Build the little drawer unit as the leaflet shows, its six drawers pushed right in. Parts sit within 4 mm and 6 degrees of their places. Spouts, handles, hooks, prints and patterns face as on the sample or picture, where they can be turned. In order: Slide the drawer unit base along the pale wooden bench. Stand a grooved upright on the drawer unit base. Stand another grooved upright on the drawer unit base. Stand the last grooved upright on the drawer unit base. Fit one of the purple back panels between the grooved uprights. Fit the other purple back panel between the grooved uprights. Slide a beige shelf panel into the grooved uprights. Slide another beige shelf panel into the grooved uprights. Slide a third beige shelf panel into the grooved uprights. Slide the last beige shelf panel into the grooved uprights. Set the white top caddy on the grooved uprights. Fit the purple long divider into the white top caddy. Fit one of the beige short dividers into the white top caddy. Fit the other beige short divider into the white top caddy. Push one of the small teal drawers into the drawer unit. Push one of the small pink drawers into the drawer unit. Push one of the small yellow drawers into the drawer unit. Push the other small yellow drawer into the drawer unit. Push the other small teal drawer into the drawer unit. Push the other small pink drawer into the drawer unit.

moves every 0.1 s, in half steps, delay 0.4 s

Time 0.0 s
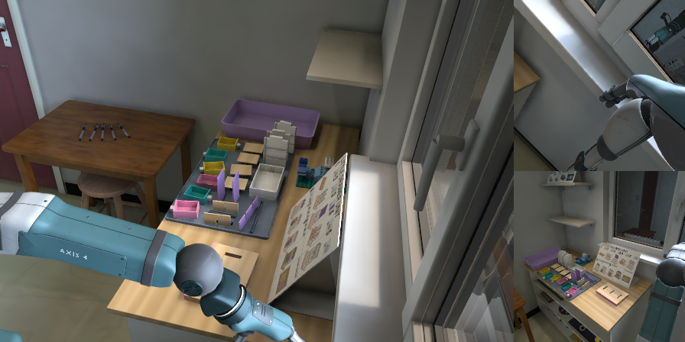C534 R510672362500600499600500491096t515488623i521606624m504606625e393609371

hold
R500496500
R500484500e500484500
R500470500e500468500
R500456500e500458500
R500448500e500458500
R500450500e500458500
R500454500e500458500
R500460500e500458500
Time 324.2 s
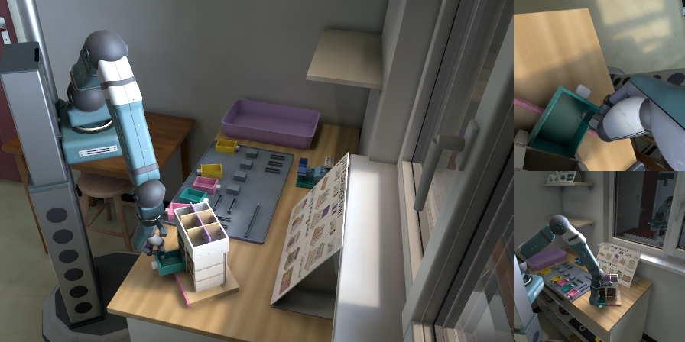C534 R440725473549583527416553492000t534551618i520548622m506541564e411590503

R518504512
R516504508
R514502507t495504498
hold
R503500501500500500500
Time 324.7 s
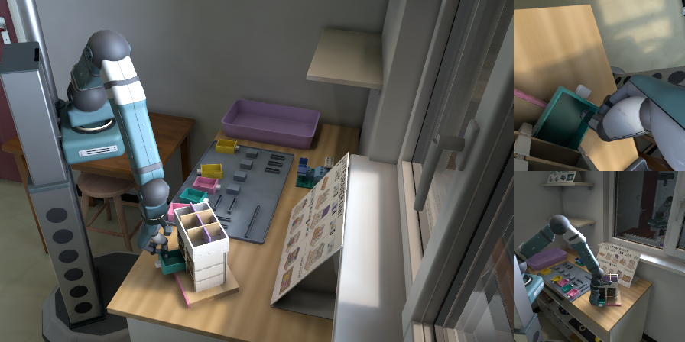C534 R443725474549583527415553491000t535551618i520548622m506541564e413590504

R500500500
hold
Rt504494502i500500501
Rt504491503i500500501
Rt504490504i500500499
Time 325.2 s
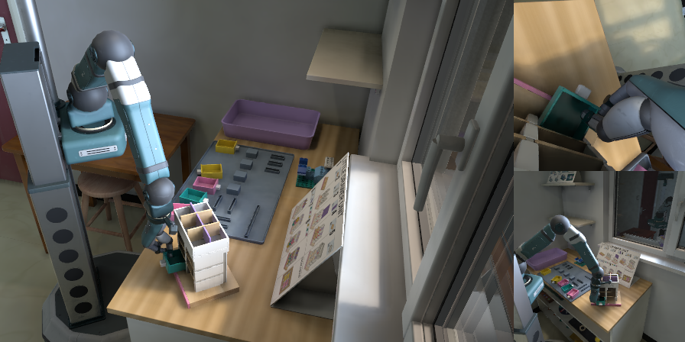C534 R445725476549583526415552491000t535551618i520548622m506541564e415591505

Rt503493502i500500499
Rt502500500
hold
Rt501502500
Rt501500500
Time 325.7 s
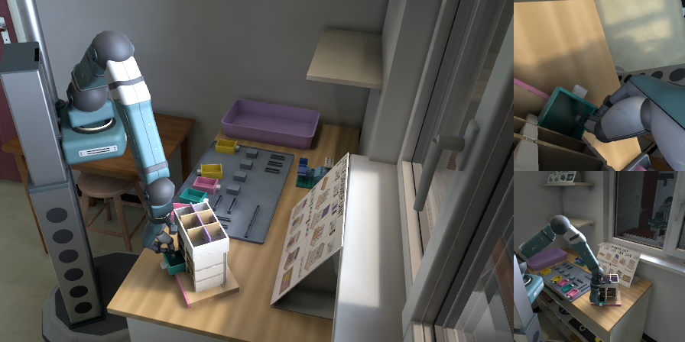C534 R445725476549583526415552491000t539542621i520547622m506541564e415591505

Rt501499501
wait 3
R497500503
R496498506
R498490505
R499482503
R501468502
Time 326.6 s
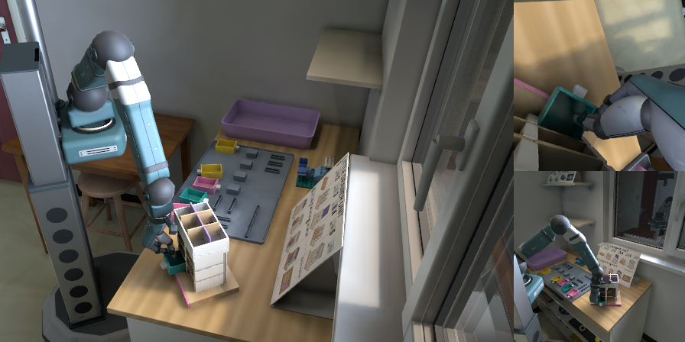C534 R445725476549583526415552491000t542541622i520548622m506541564e415591505

R500460500
R494466492497498497500
R486482482492496492500
R474494463486494486500
R463502448480490482500
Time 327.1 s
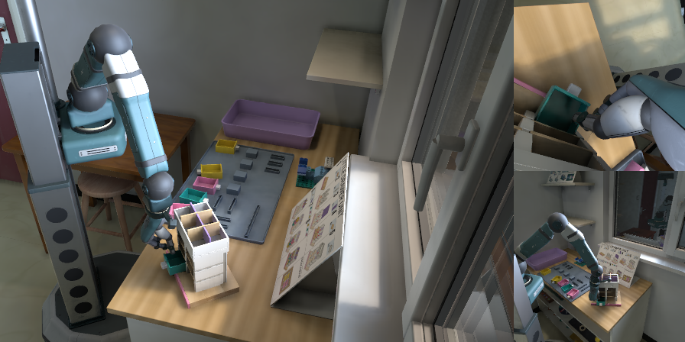C534 R444720477549583526415552491000t542541622i520548622m506541564e413588507

R458508441475488480500
R461514447474488485500
R478528468483492490500
R493542488491496495500
R501544497497498499500
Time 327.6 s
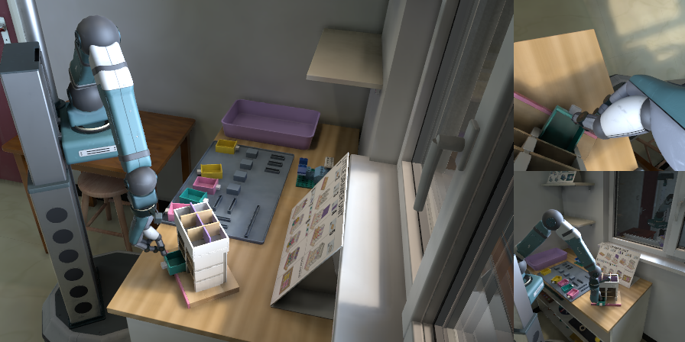C534 R438717467556580520422559479000t542541622i520548622m506541564e406583507

R503536501
R501520502
hold
hold
hold
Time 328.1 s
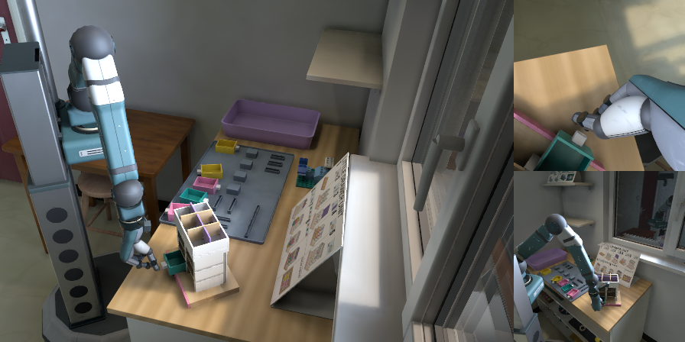C534 R435725461560579514427561469000t542541622i520548622m506541564e404587501

R510500504t504500499
R522500511
R531502517t504500499
R535500518499502498500t504500499
R538500519t504500499
R538500519t504500499
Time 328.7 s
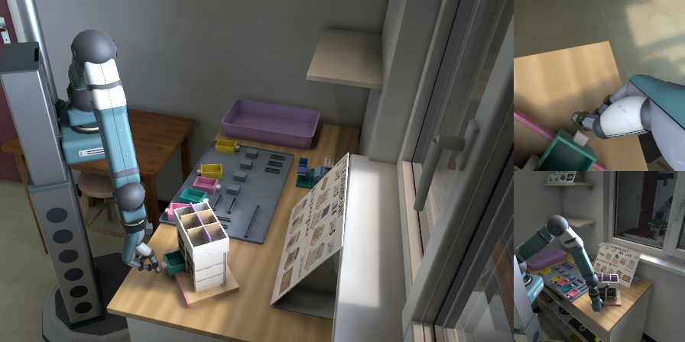C534 R436727462560579514427561469000t544541621i520548622m506541564e406589500

R530500516t503500499
R522500511
R514500507500498500500
R510500504
hold
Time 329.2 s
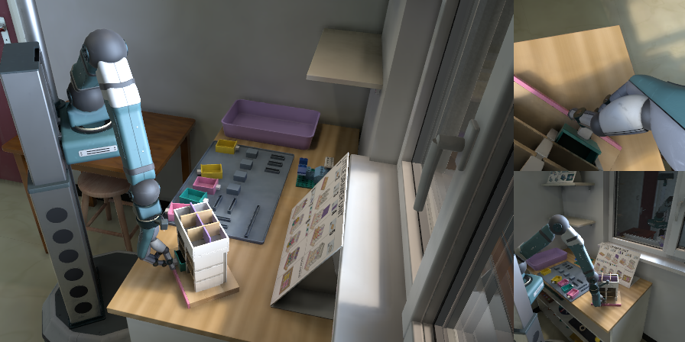C534 R446728467561578514428562469000t550541620i520548622m506541564e411590503

R503500501
hold
hold
R487496495500502500500
R469492493500506500500
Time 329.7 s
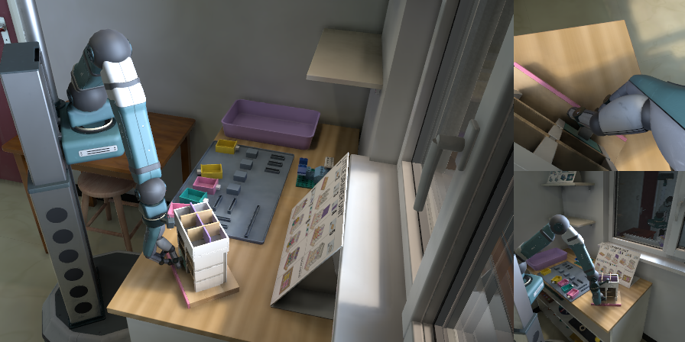C534 R449728468561578514428562469000t551541619i520548622m506541564e413590504

R450484505500510500500
R440476523500510500500
R449476530500506500500
R465482525500504500500
R484492513
hold
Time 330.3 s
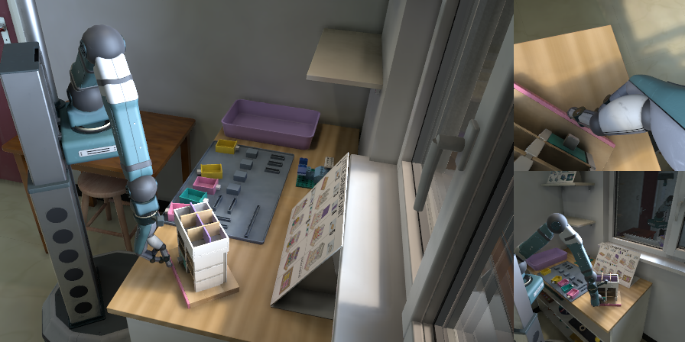C534 R441725468562578511427562472000t551541619i520548622m506541564e410587504

hold
hold
R501498513501492502500
R501496528501482502500
R503494555502464504500
R504494578500448504500
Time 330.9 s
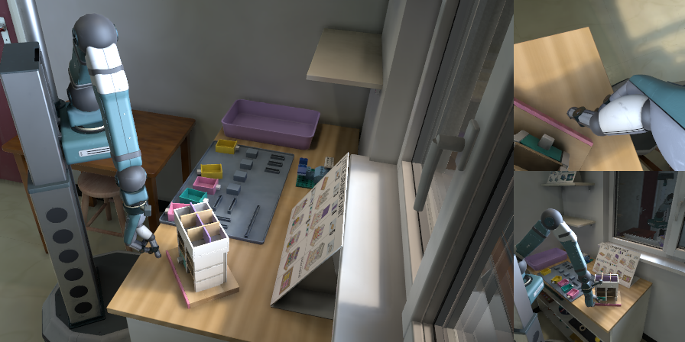C534 R435722473562578509426562474000t551541619i520548622m506541564e405582507

R508494592500438504500
R513494594500432504500
R519496592500428504500
R521498589500428504500
R525500587502430504500
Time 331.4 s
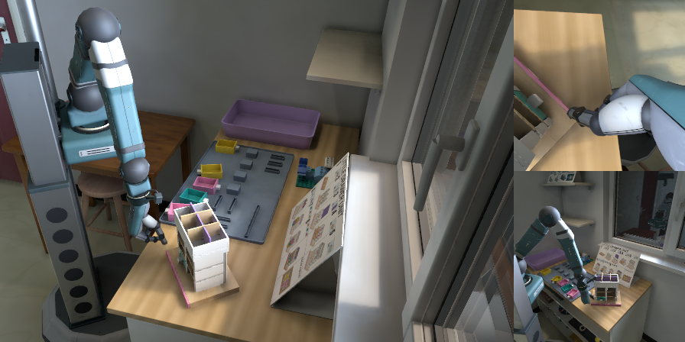C534 R435721486554579527436560453000t551541619i520548622m506541564e406580511

R530500583502430504500
R532502578502428504500
R535502574502428504500
R539502573502430504500
R542502571501430502500
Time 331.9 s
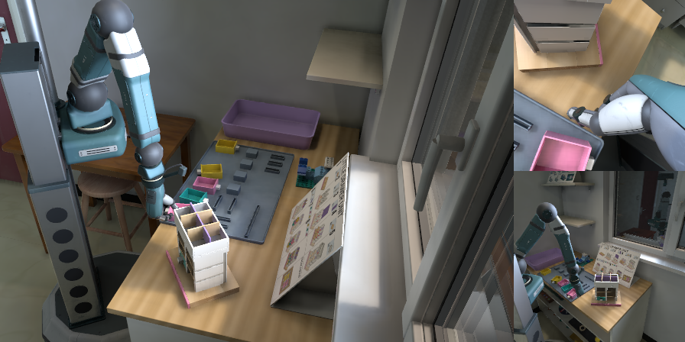C534 R439721511524581554475559423000t551541619i520548622m506541564e412576521

R542502571501430502500
R544500570501430502500
R548500569501428502500
R552502567501428502500
R554504567501432502500
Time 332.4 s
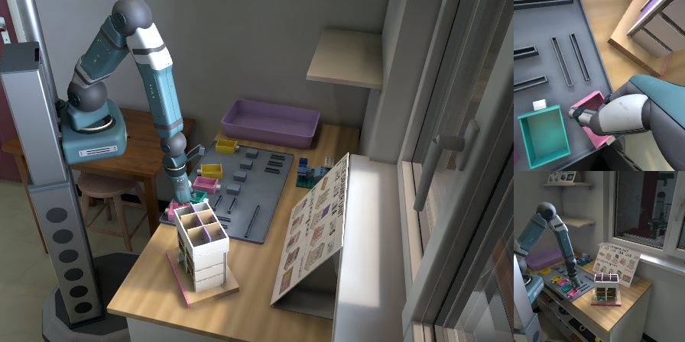C534 R447721531483581556526559424000t551541619i520548622m506541564e421577533

R552506563501436502500
R541512548501452502500
R527518528500470500500
R514512512500488500500
hold
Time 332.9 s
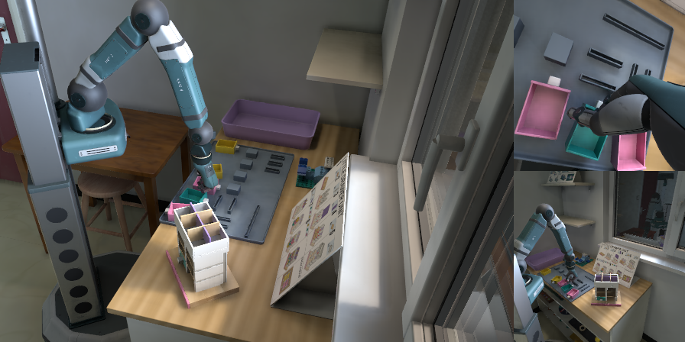C534 R459722548450580534566560455000t551541619i520548622m506541564e430580545

hold
hold
R501512497499500498500
R502526499
R502532499499500498500
R502528499
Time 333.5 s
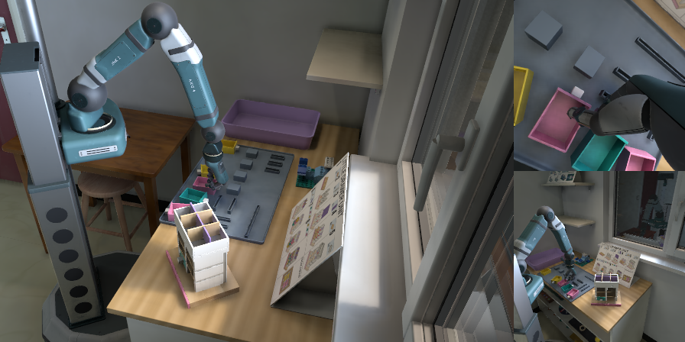C534 R463724553444579524573561469000t551541619i520548622m506541564e435584551

R500518500
hold
hold
hold
Rt488511498
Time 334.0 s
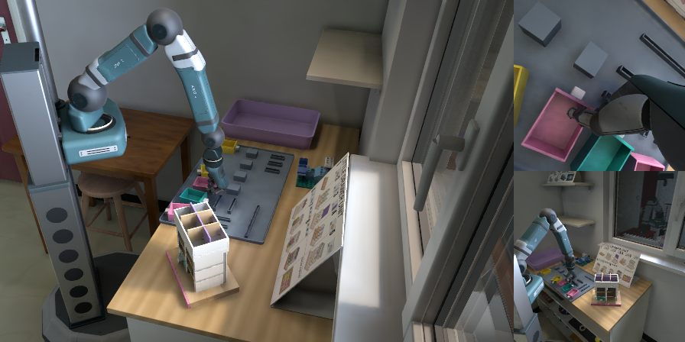C534 R464730553445580524573560468000t551541619i520548622m506541564e438588550

hold
Rt489509498
Rt491504500
Rt489502500
Rt489503500
Rt489502500
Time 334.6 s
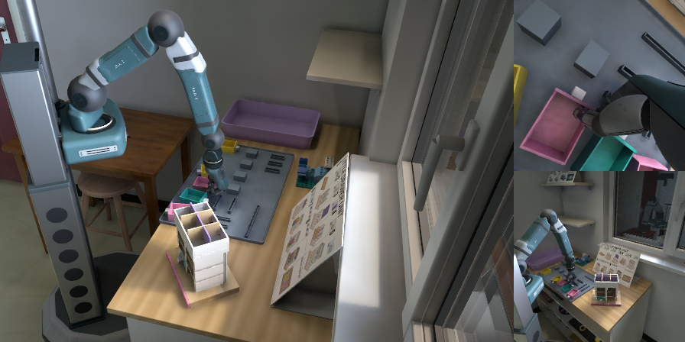C534 R464731553445580524574560468000t542549618i520548622m506541564e439589550

Rt489502501
Rt489503501
hold
hold
hold
